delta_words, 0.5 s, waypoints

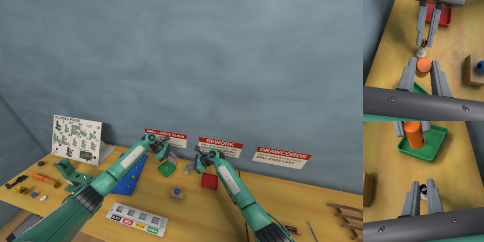R 38 679 514, -73 67 15, 20 0 98, 11. L -37 633 530, 73 67 -16, -21 0 -98, 23. Camera 743, 0 54 84, 100 0 0

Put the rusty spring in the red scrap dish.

R right 87 up 6 near 35 cw 15 close 11 L left 34 up 1 away 7 tipaway 0 close 23
